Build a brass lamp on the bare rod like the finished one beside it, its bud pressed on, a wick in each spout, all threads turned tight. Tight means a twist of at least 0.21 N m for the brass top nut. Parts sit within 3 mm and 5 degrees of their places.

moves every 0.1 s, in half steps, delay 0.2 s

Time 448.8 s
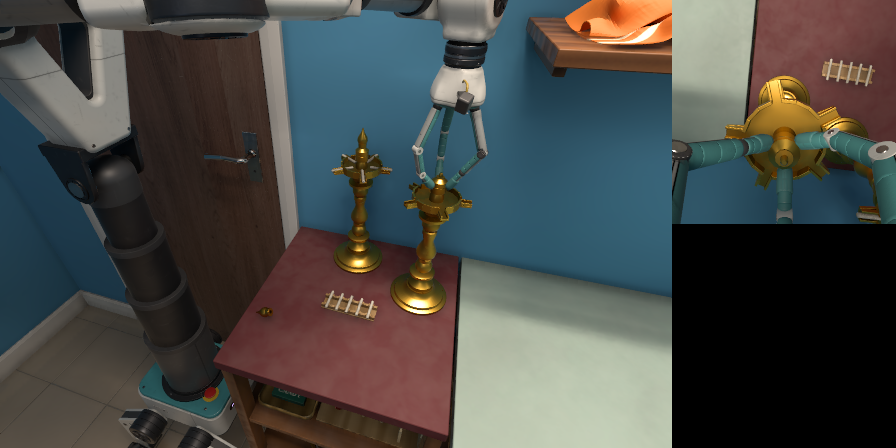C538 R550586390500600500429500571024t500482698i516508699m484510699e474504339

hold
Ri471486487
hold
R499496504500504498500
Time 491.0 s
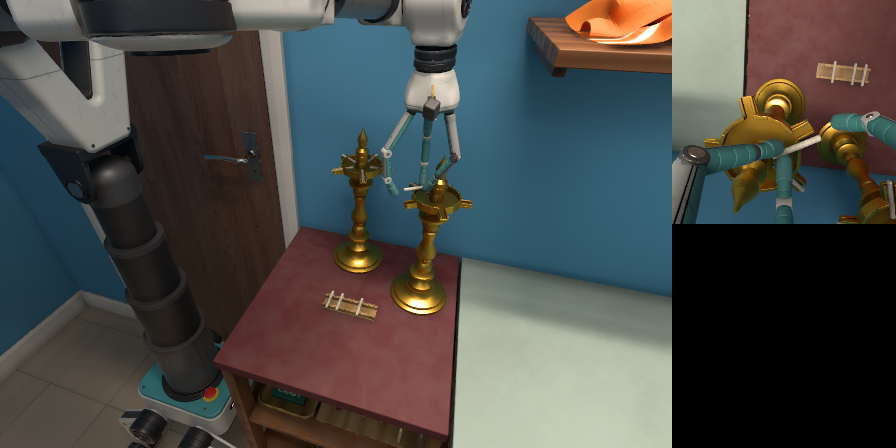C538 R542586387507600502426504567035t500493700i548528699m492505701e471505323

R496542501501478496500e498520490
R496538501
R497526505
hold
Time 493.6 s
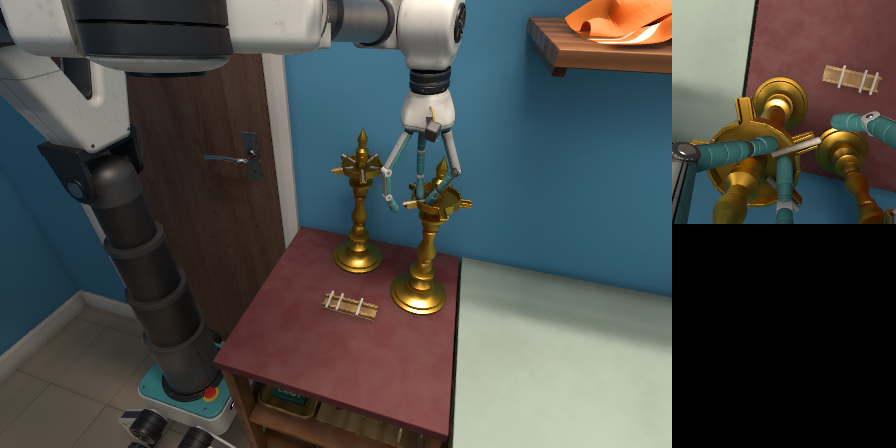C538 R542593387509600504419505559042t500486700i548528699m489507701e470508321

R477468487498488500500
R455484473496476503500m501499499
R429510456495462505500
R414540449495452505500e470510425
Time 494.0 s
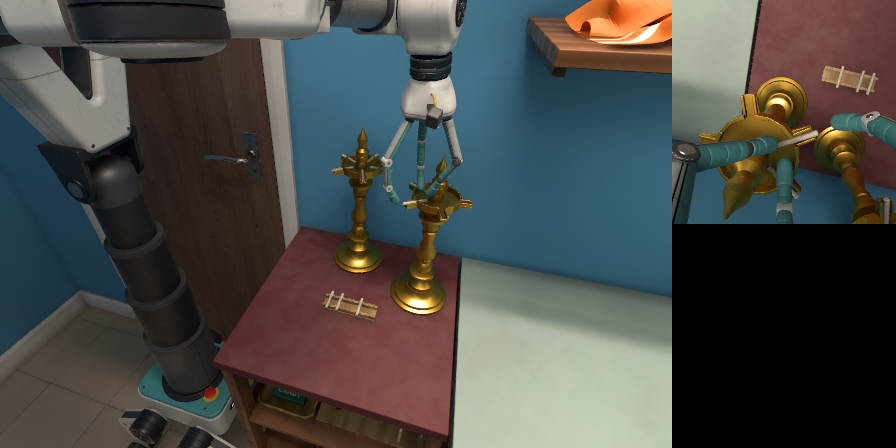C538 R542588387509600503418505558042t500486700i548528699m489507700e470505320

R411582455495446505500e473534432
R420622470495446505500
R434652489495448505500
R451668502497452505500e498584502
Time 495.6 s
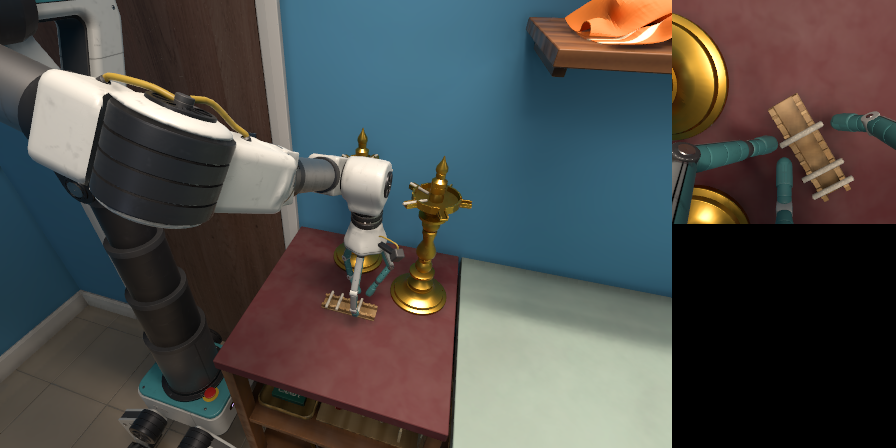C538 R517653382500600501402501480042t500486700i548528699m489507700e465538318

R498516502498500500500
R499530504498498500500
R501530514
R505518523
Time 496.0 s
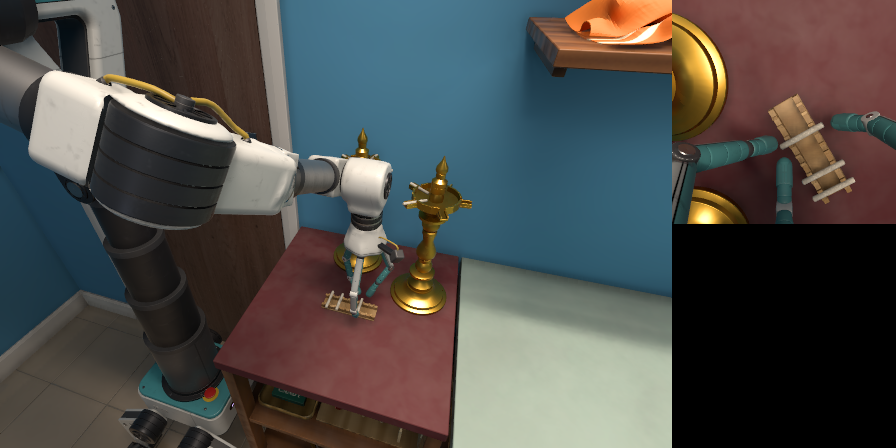C538 R517655382500600501402500480042t500486700i548528699m489507700e465539318

R506506527
R505500522
R500498510
R497498496
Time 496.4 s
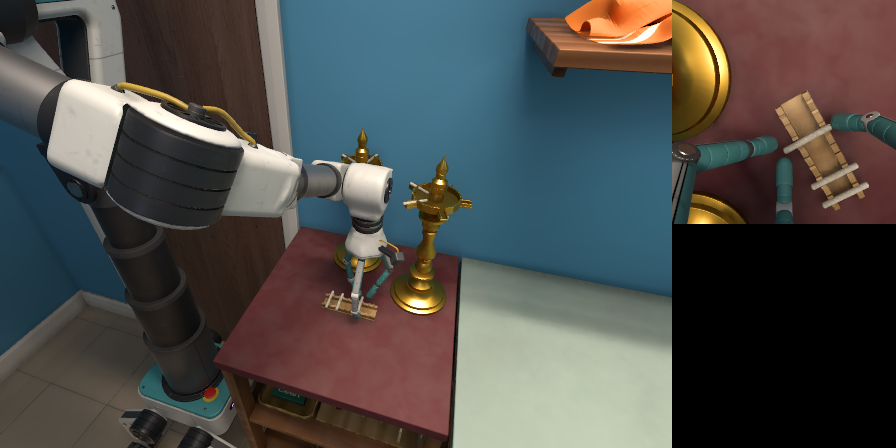C538 R517658385500600500402500479042t500486700i548528699m489507700e465542322

R493498485
R491498477
hold
R494498491
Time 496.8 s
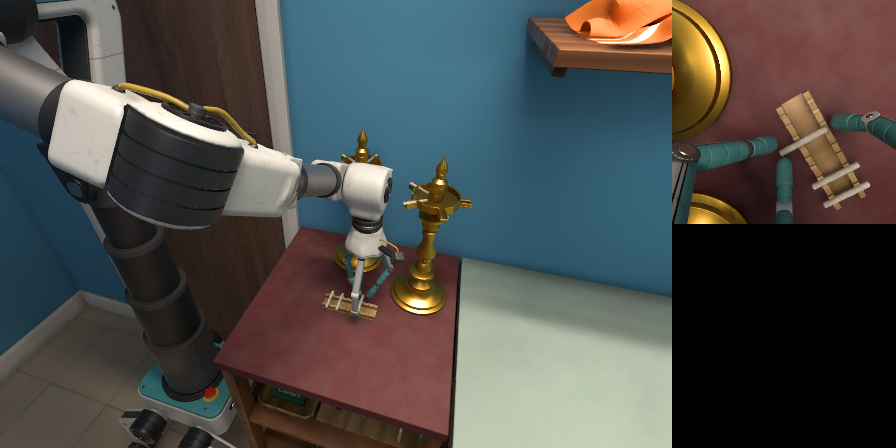C538 R517658384500600500402500479042t500486700i548528699m489507700e465542322

R497498496
hold
hold
hold
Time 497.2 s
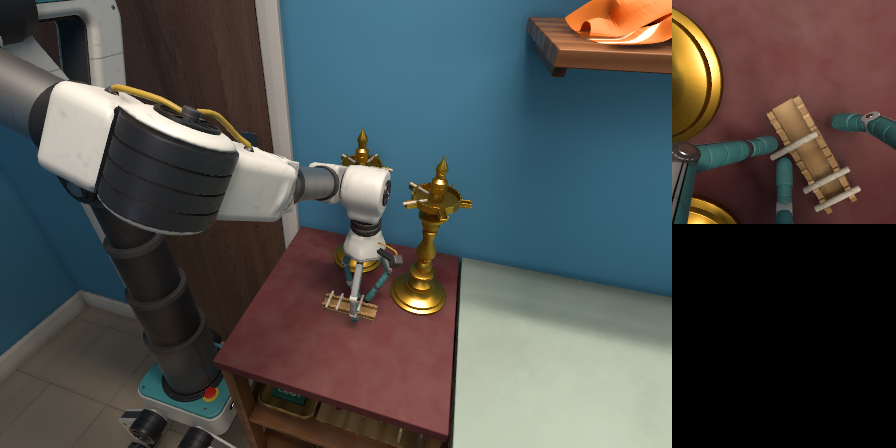C538 R516658382500600500402500479042t500486700i548528699m489507700e465541320

Rt500503500m503498500
hold
Rt500503500m504498500
Rt500504500m503498499
Rt500504500
Rt500504500m503497499
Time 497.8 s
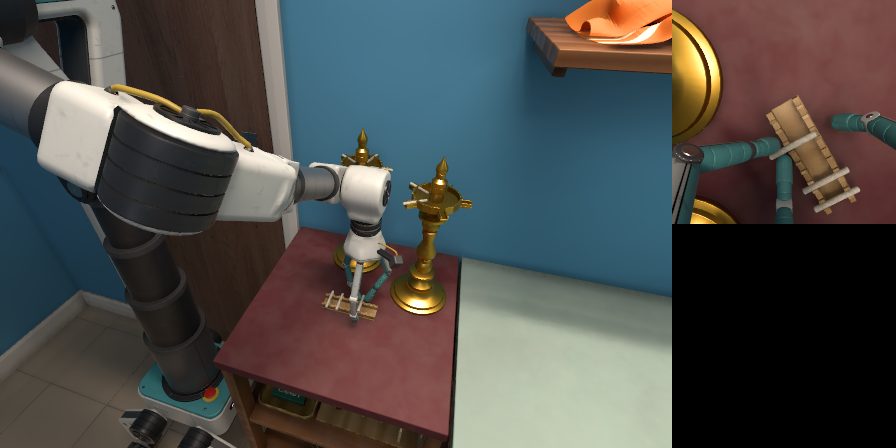C538 R516658382500600500402500479038t500489700i548528699m492505700e465541320

Rt500505499m503496499
Rt500505499
Rt500506498m502495499
Rt500506497m502494499
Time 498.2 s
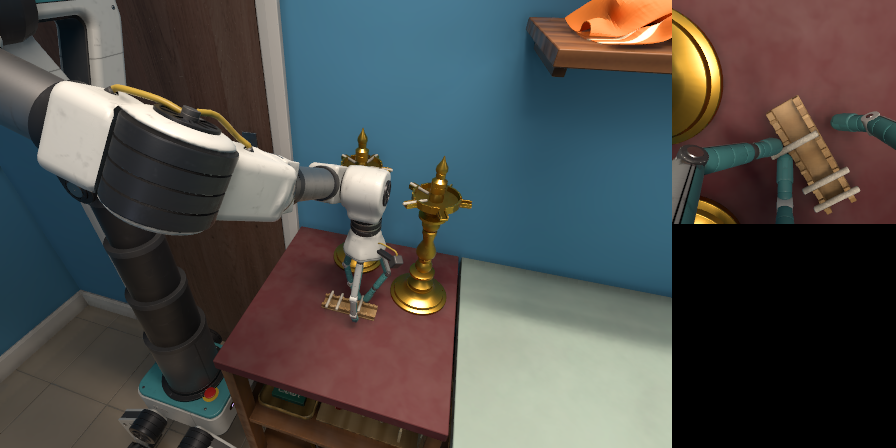C538 R516658382500600500402500479036t500492700i548528699m493505700e465541320

Rt500506498m502493499
hold
hold
R500478500
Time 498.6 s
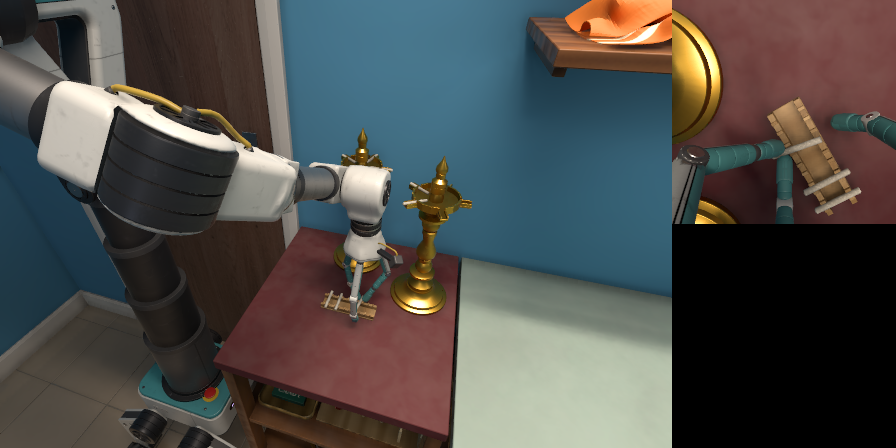C538 R516658382500600500402500479035t500494699i548528699m492505701e465541320

R503452495500498500500
R509412486502494500500
R517380474504488499500e502426451
R527356464504484501500e501406447
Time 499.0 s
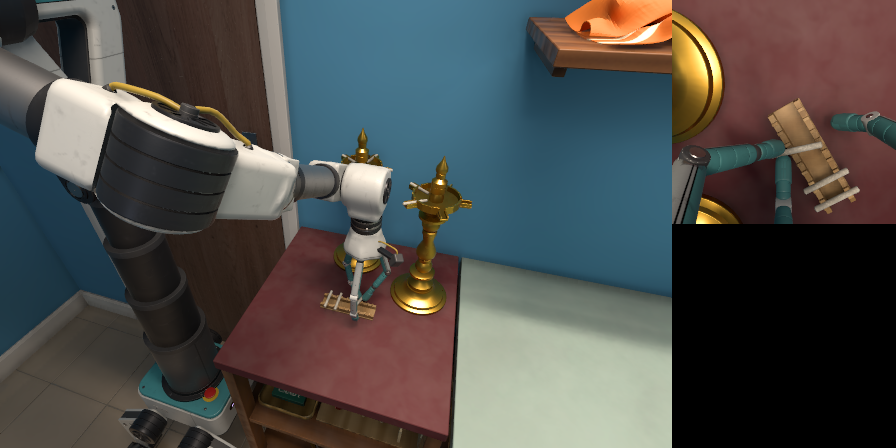C538 R517656382500600500402500479035t500494700i548528699m491505701e465540319

R532346457504482501500
R538342459504482501500
R543340462504482501500
R551340471504482501500
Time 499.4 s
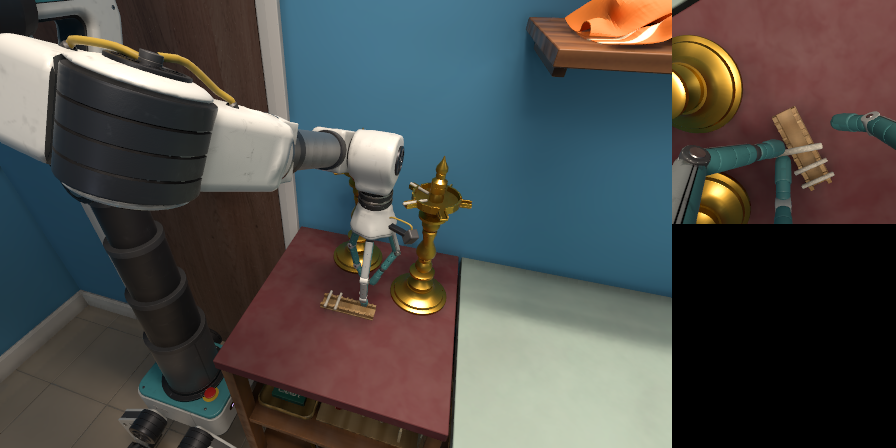C538 R520636377501600502404501472035t500494700i548528699m491505701e465527311

R557340480504480501500
R567344496504478501500
R576352513504476501500
R589372534504472499500e535444578
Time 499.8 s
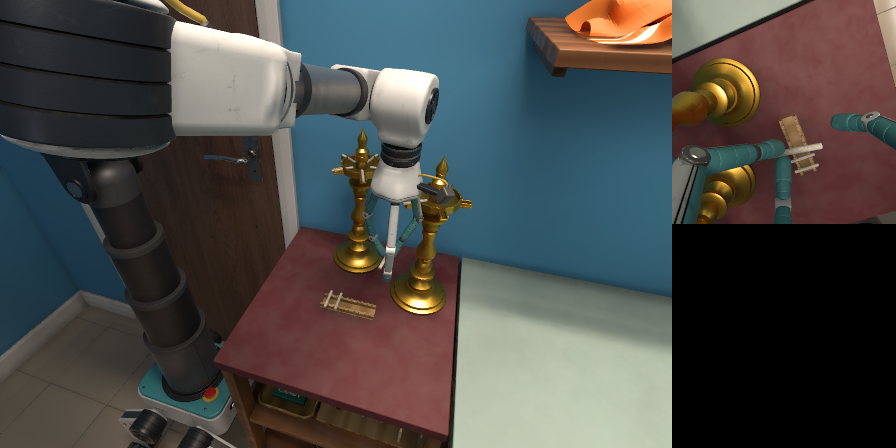C538 R528612371500600505407502463035t500494700i548528699m491505701e464515306

R597396553504470497500
R590430561502474498500
R574460558501480496500
R545484540
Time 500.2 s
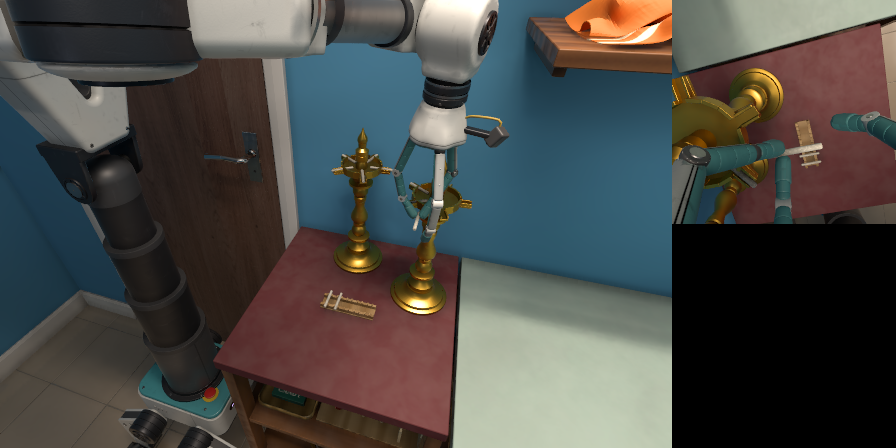C538 R541591374499600508413503450035t500494700i548528699m491504701e468506315

R523494522
R508496507500498498500
hold
R498498502
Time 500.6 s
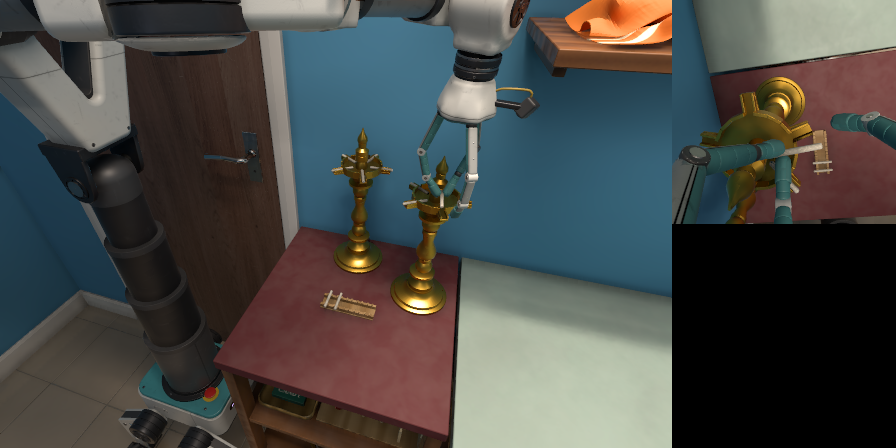C538 R551586382499600508418504443035t500494700i548528699m491504701e472506328

hold
hold
hold
hold
hold
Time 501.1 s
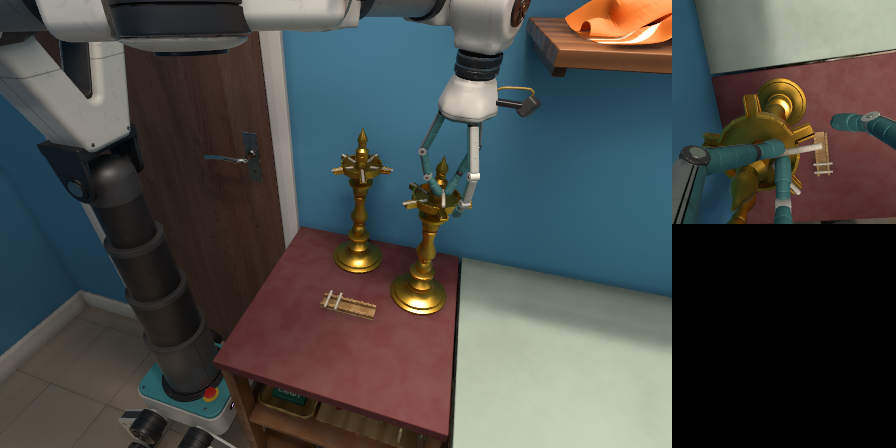C538 R551586382500600508418504443035t500494700i548528699m491504701e472506328

hold
R497506505500486498500e502522502
R497508505500484498500
R496508503
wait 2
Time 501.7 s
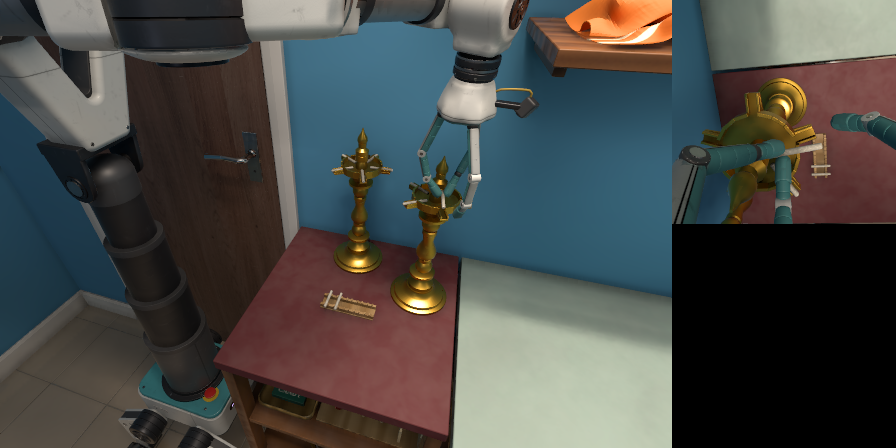C538 R551587382500600508421505438035t500494700i548528699m491504701e472507328

R498498502500498500500
hold
hold
hold
R496498503500498498500
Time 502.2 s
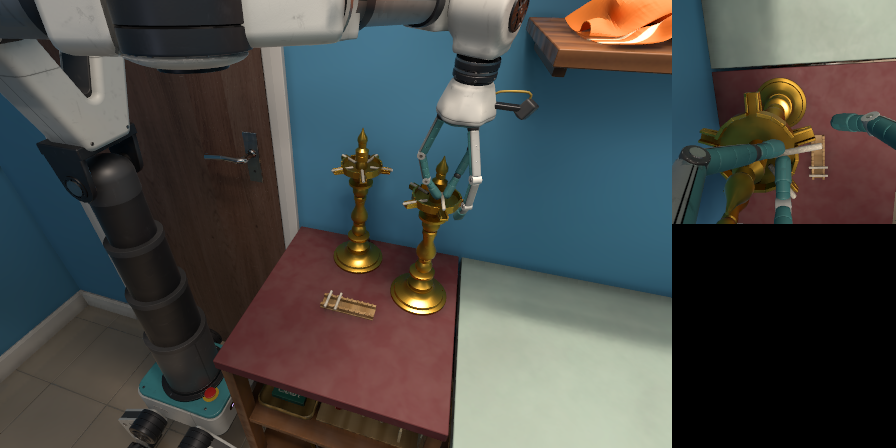C538 R551588382500600508423505437035t500494700i548528699m491504701e472508328

R495500503497486484500
R492504502496476472500
R490508502497476474500
R492512502
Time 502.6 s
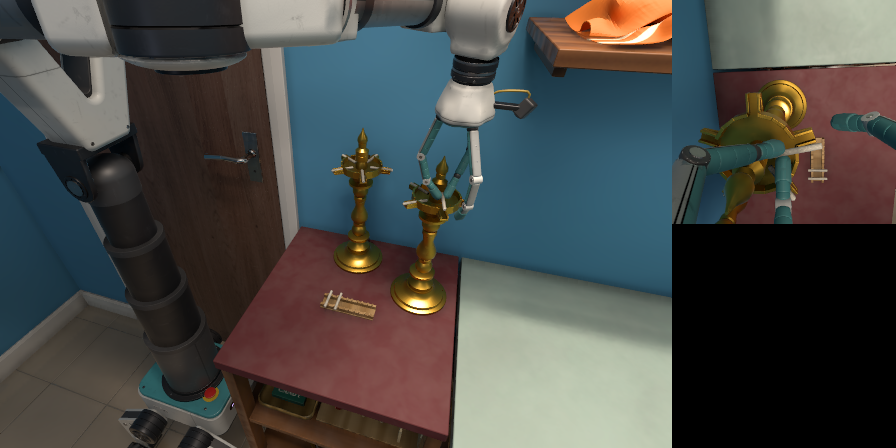C538 R551588382503600507425507434035t500494700i548528699m491504701e472508327

R495514503
R499514506e495556495
R499514504
R496514503
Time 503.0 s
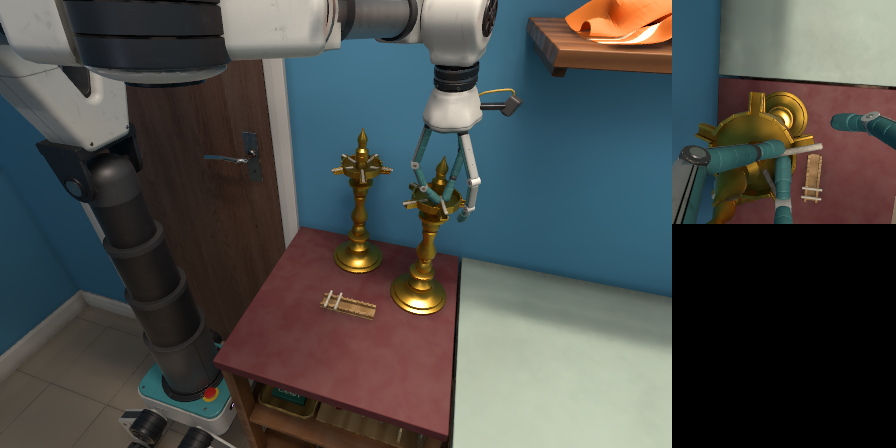C538 R551590381512599507432513428035t500494700i548528699m491504701e470509320

R498512500
hold
hold
hold
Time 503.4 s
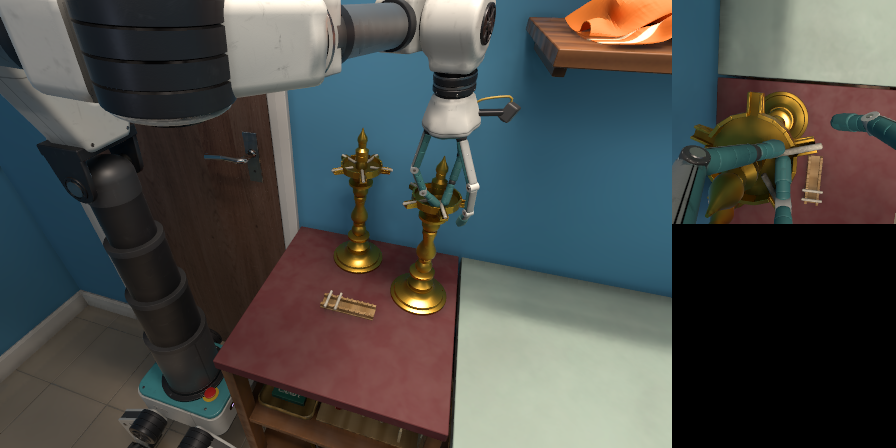C538 R551592382512599507432513428035t500494700i548528699m491504701e470516320

R498500502
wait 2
R498500502
R498502502
hold
Rt500499500m505499498
Rm507499498
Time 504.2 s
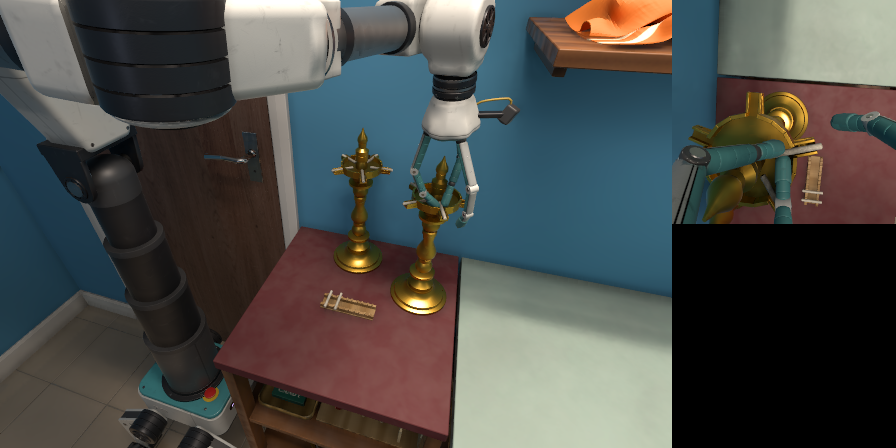C538 R551593382512599507432513428035t500494700i548528699m491504701e470516320

Rm508499497
R498500502t500501499
Rt500503498m507498497
Rt500498499m499502499
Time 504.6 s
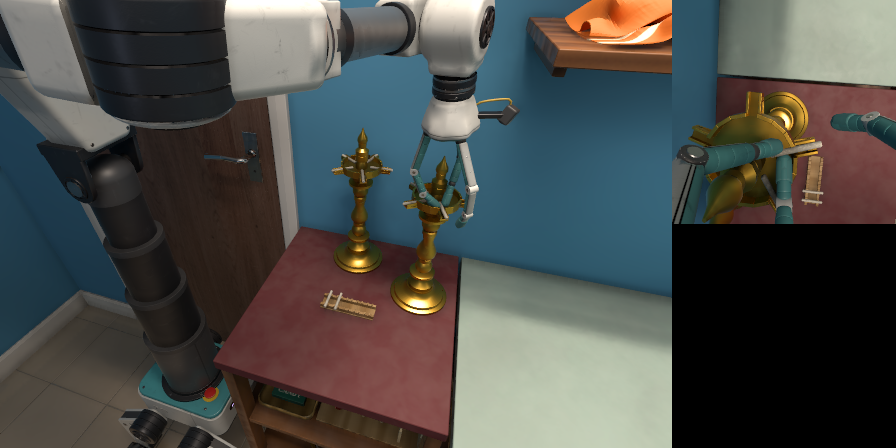C538 R551593382512599507432513428036t500492700i548528699m492505700e470516320

Rm498502499
Rt500496500m497502500
Rt500495501m494502501
Rt500497501m494502502
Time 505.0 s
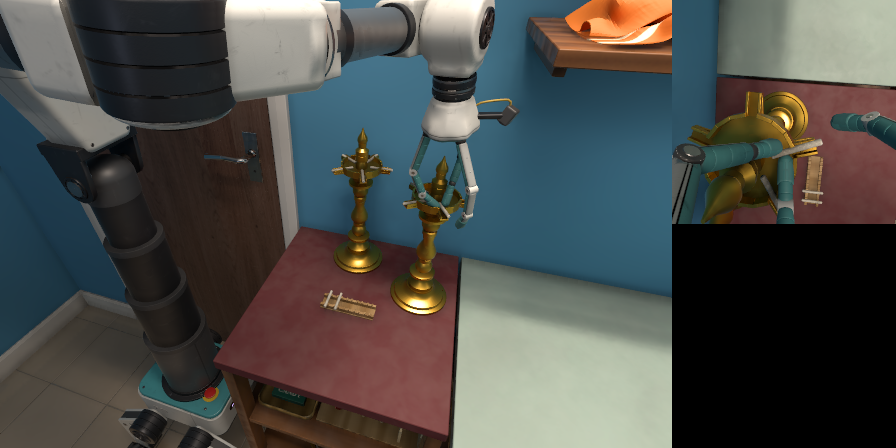C538 R551593382512599507432513428038t500491699i548528699m492506699e470517320

Rt500499501m493501502
hold
Rm497500501
Rm499500501
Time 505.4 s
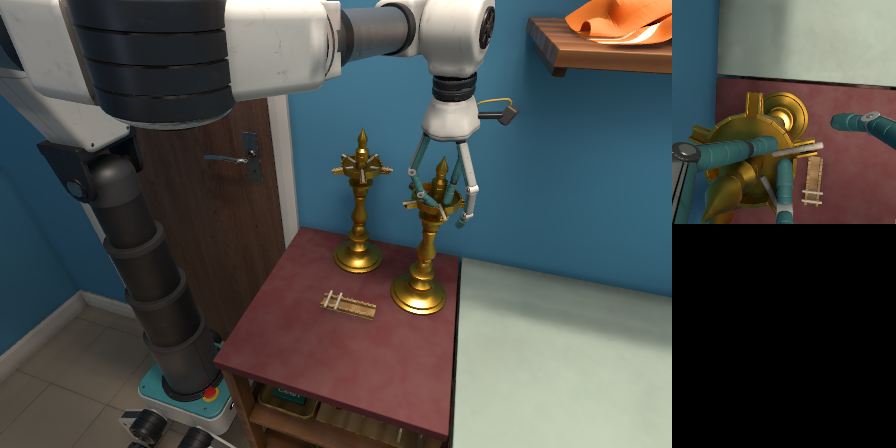C538 R551593382512599507432513428042t500487700i548528699m488507700e470516320

Rm501500501
Rm503500501
Rm503500501
Rm503501500
Rm501502500
Rm499503500
R498500502500502500500m497503500
R499500504497516507500m497503500
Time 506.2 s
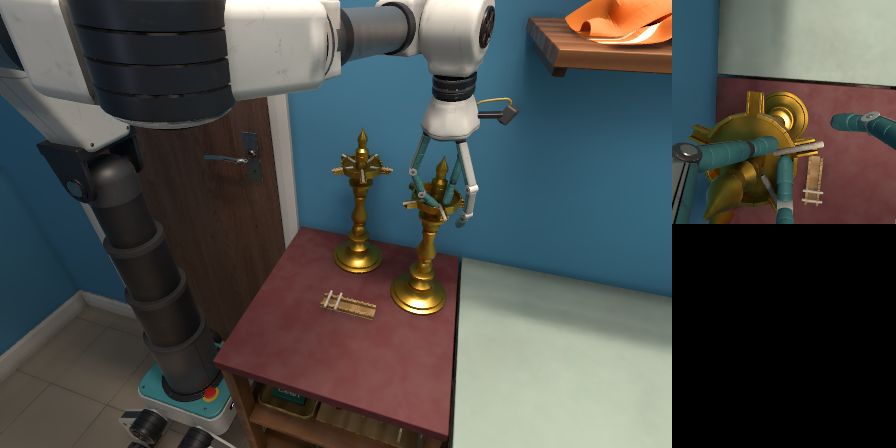C538 R551593382512599507432513428040t500487700i548528699m491507700e470516320

R499500506495532513500m496502501
R502500508492544520500m495502502
R500500510490548521500m495501502
R500498508491536516500m495500502
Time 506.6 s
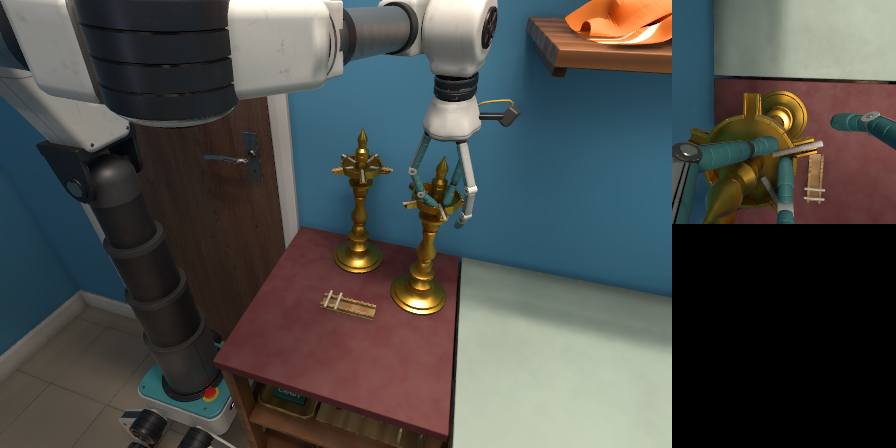C538 R551593381510599506427511432041t500487700i548528699m490508699e471516322

Rm495499502
Rm496498501
Rm497498501
Rm499499500
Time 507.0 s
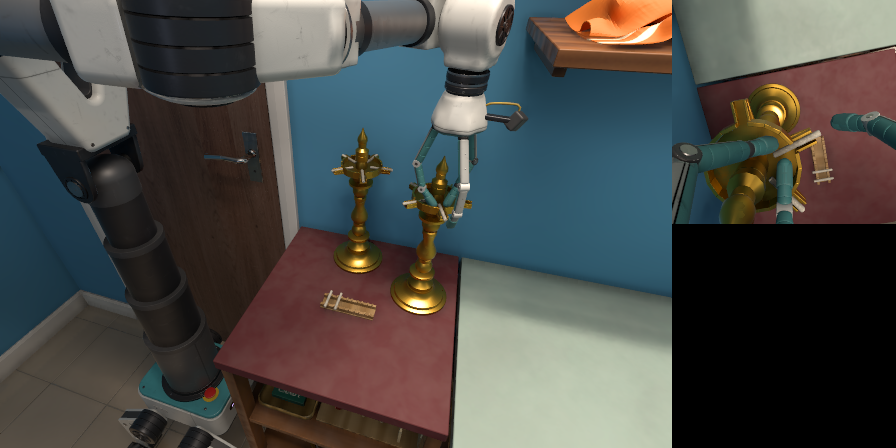C538 R551593382500600500414501449043t500487700i548528699m488507700e473516331

R498500502m501500500
Rt500504500m506498499
Rm505500500
Rt500504500m506500500
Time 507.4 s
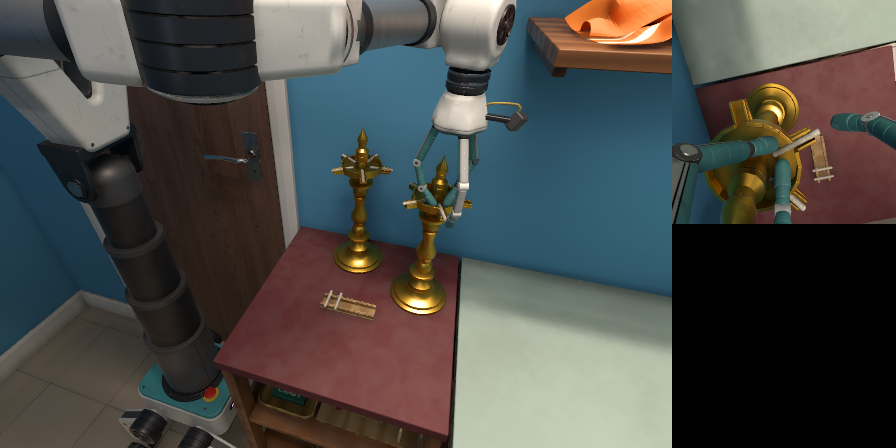C538 R551593382500600500414500449043t500487700i548528699m487506701e473516332

Rt500503500m505501500
Rm505500499
Rm505498499
Rt500502499m504496499
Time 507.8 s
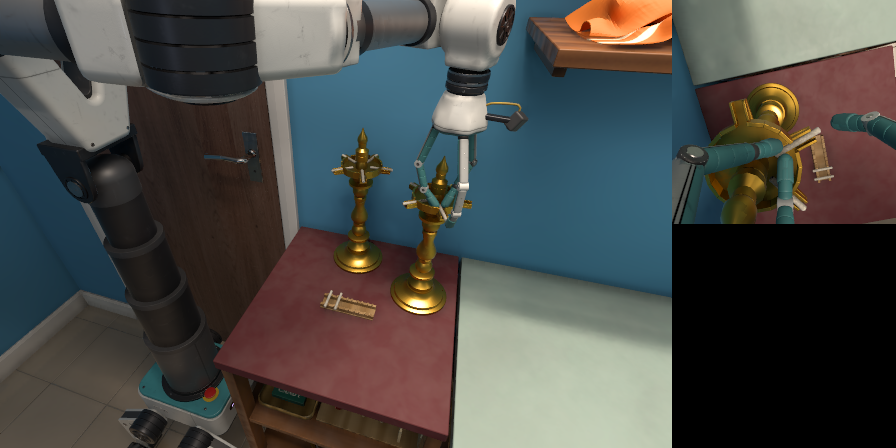C538 R551593382500600500414500449036t500492700i548528699m493506700e473516332

Rt500503498m503494498
Rm502493498
Rm502493498
Rt500503499
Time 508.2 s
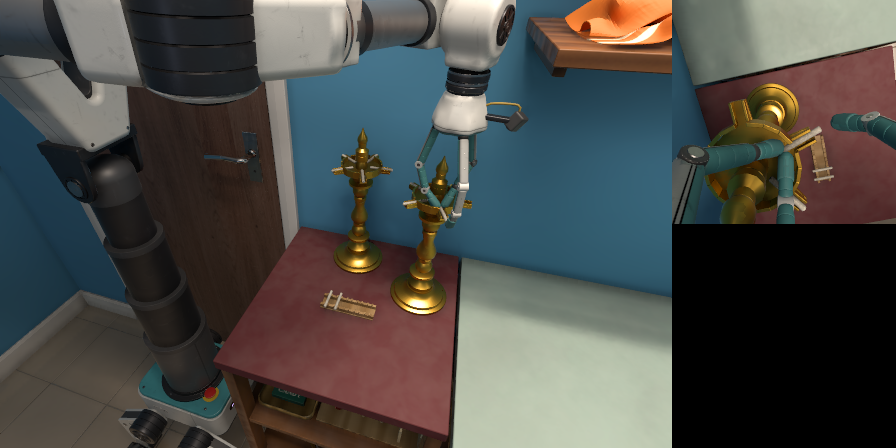C538 R551593382500600500414500449034t500493699i548528699m495505700e473516332

hold
Rt500503500
hold
hold
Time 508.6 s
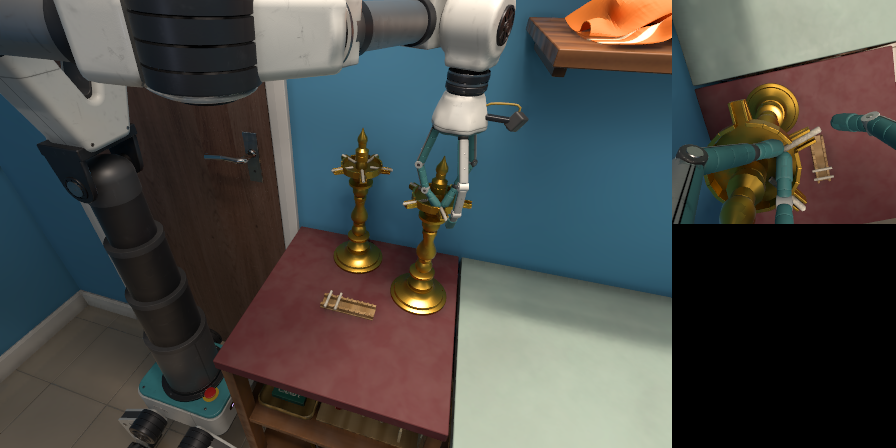C538 R551593382500600500414500449033t500493699i548528699m494503700e473516332

R497498505
hold
R497500507
R497500507
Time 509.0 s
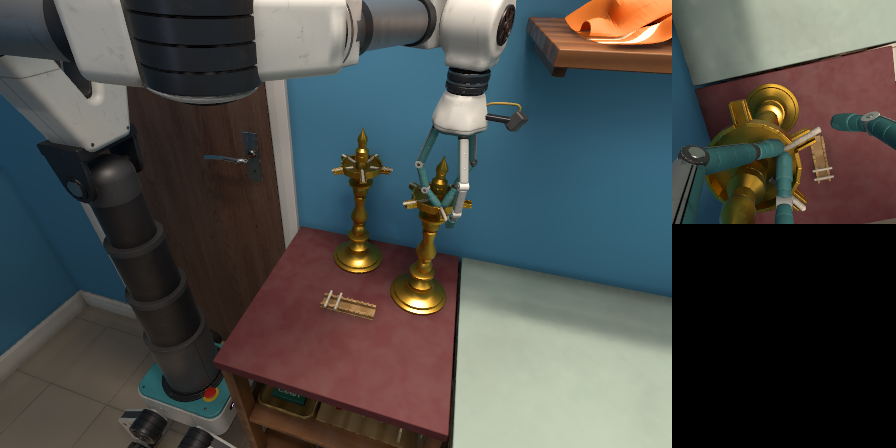C538 R551593382500600500414500449033t500493700i548528699m494503700e473516332

hold
R497498507
hold
hold
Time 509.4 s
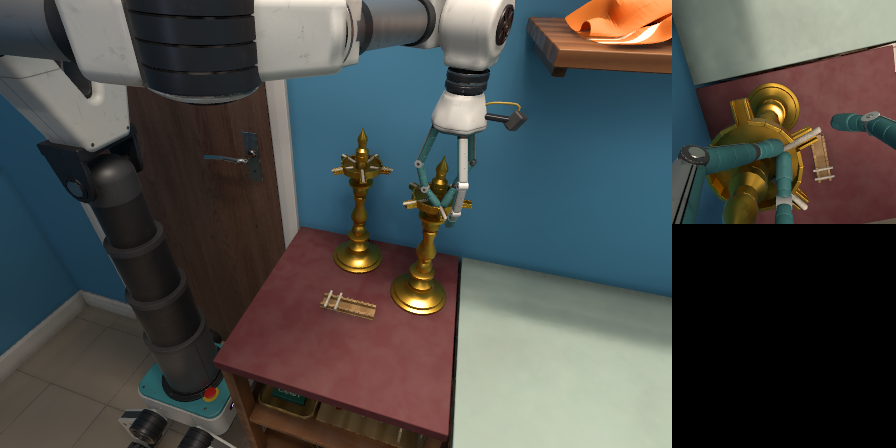C538 R551593382500600500414500449034t500493700i548528699m494503700e473516332

hold
Rt500498499m497502499
R496500503
Rt500498499
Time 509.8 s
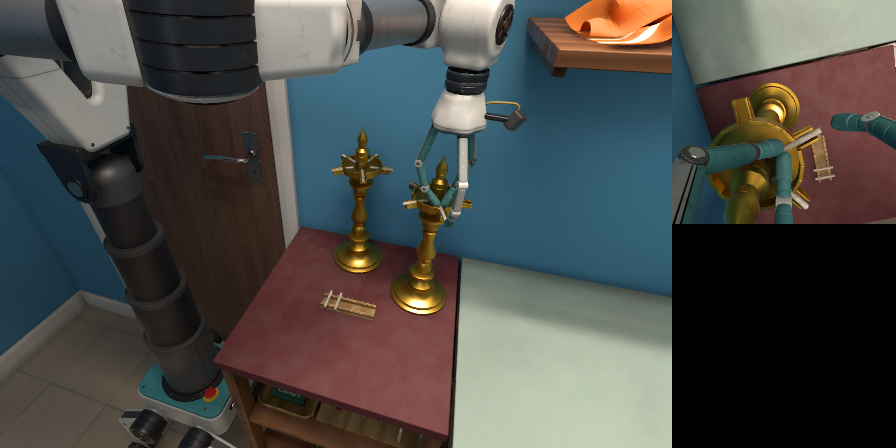C538 R551593383500600500414500449034t500493700i548528699m494503700e473516332

Rt500496500m497502500
Rt500495501m498501501
hold
Rt500499500
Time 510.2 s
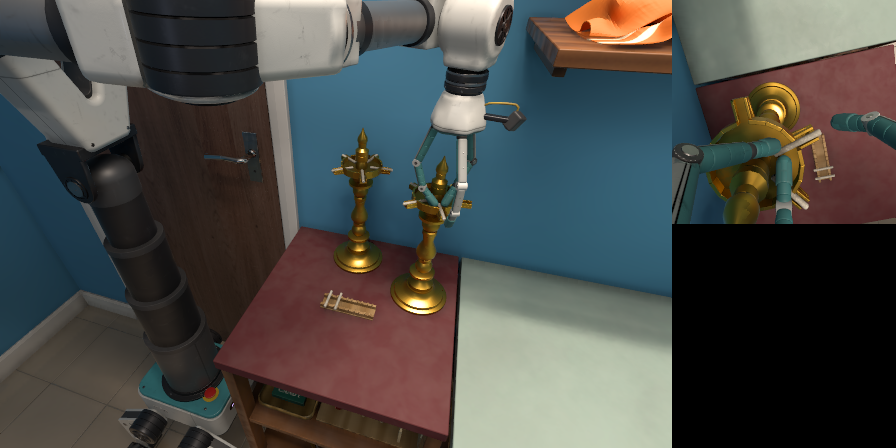C538 R550593383500600500414500449039t500489699i548528699m491505699e473516332

Rt500499500
R498498502
Rm499501500
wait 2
R498486502
R498474502
R498462502
R494460499
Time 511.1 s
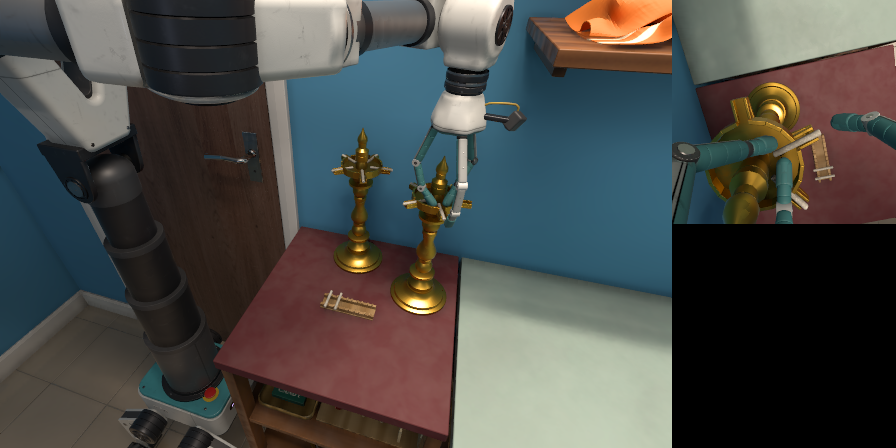C538 R550593383500600500414500449042t500486700i548528699m489507699e473516332

R481472486500504500500e494484471
R463490469502508500500t500501500e487492439
R438516448502514502500e474508405
R417538436502518502500e461520384
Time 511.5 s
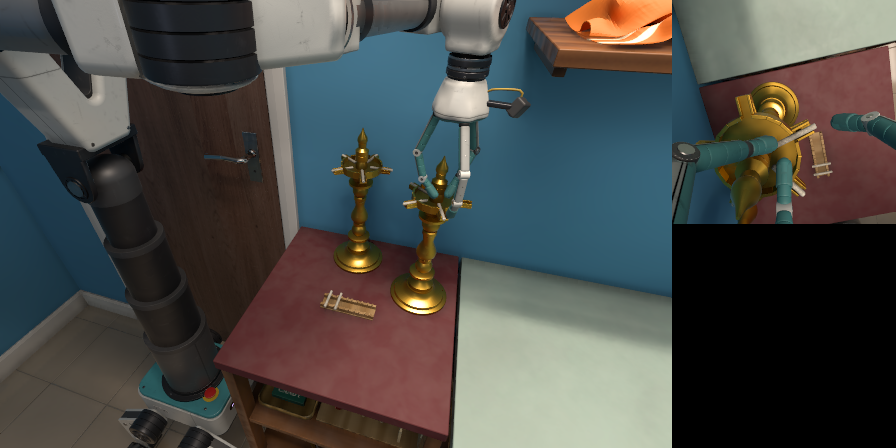C538 R550588382500600500414500450042t500486700i548528699m489507699e473513331

R402566441502520502500e455538385
R392592455502520502500e454548397
R396616483502520502500
R401634507502520502500
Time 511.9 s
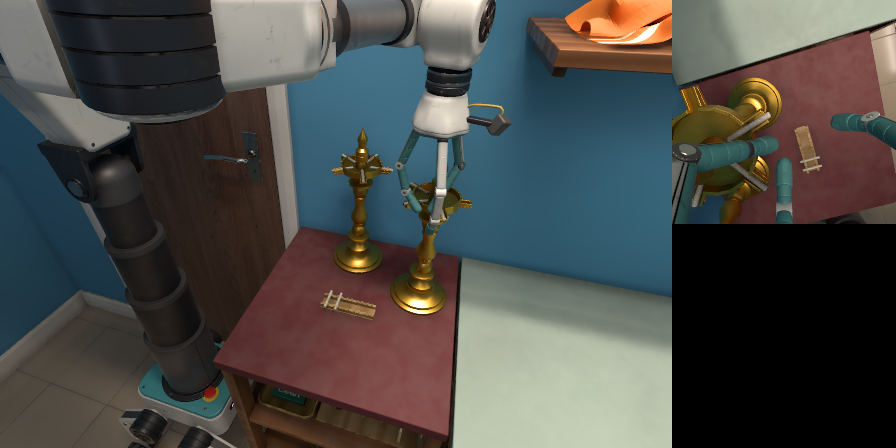C538 R539593373500600501410501457042t500487700i548528699m489507699e468515314

R412642529500518502500
R419646542500516500500
R425648551500514500500
R428648554500514500500
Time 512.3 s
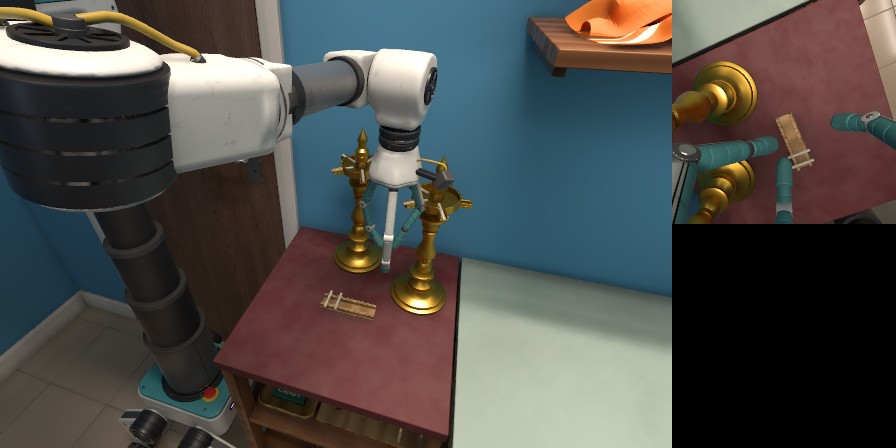C538 R524612372500600502406501467042t500487700i548528699m489507699e462525304

R432648555498514500500
R436642554498514498500e487584537
R446622546498512498500
R459596539
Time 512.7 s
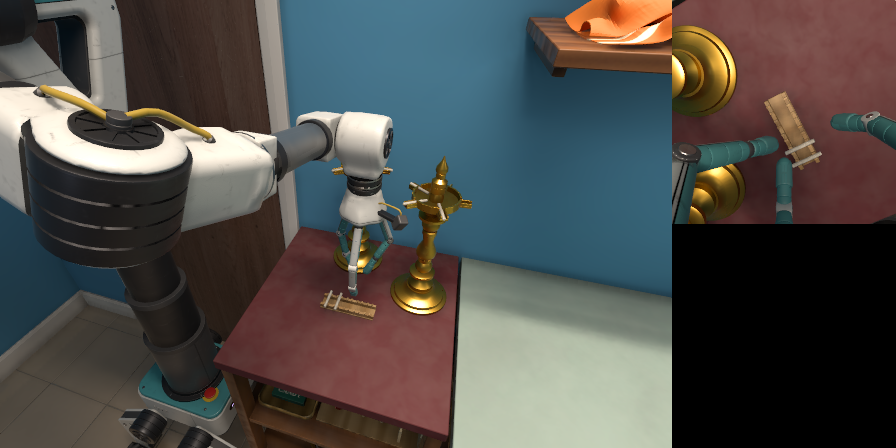C538 R513635379500600502403500475042t500487700i548528699m489507699e460540307

R474560524
hold
hold
hold
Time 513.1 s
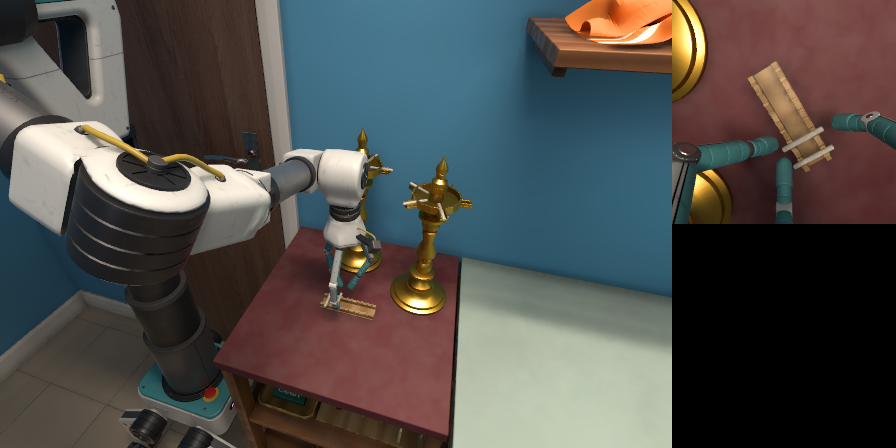C538 R506652385500600500402500480042t500487700i548528699m489507699e458550313

R498500502
hold
hold
hold
R500498502
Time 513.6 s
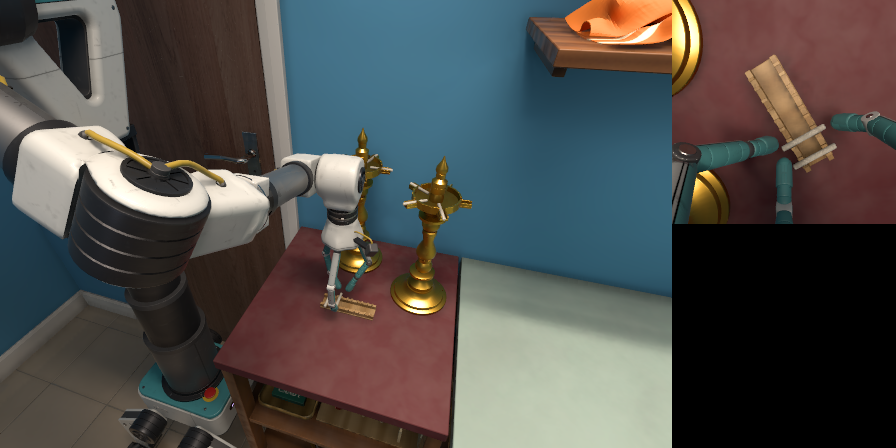C538 R505654386501600501402501480042t500487700i548528699m489507699e458550313

hold
R500496500
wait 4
R495516505
R491528508
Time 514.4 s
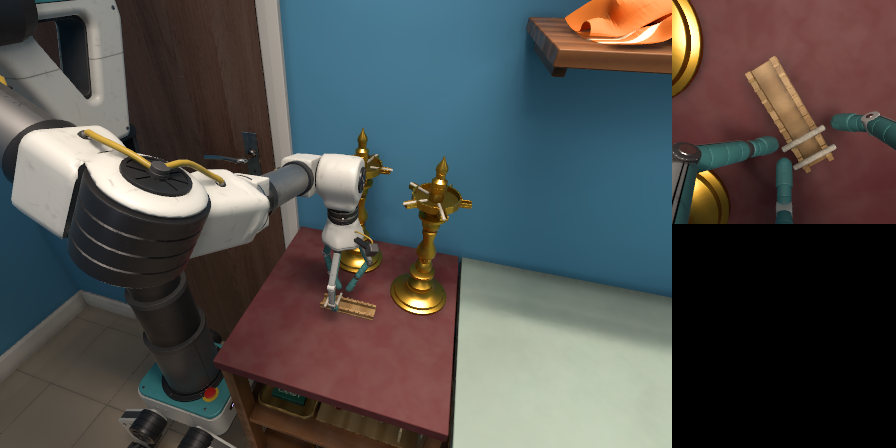C538 R506654386501600501402501480042t500487700i548528699m489507699e458550313

R493530516
R501518524500498500500
R503506526
R505500523
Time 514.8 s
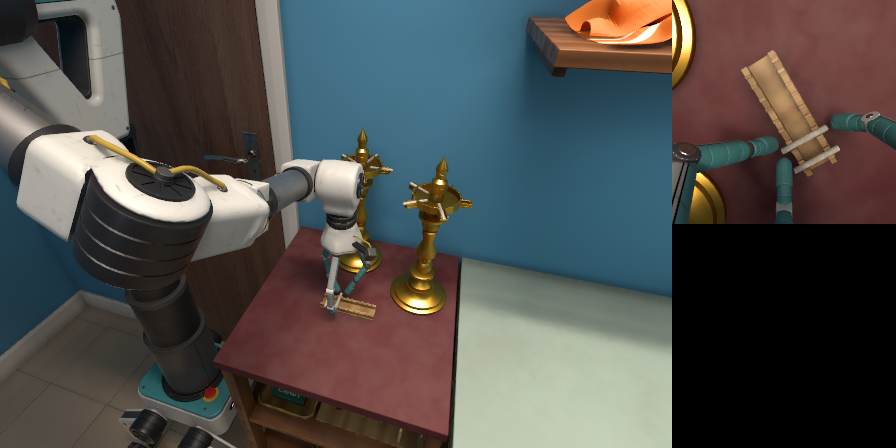C538 R505657387500600501402501480042t500487700i548528699m489507699e458552314

R500498510
R497498496
R493498485
R492498479
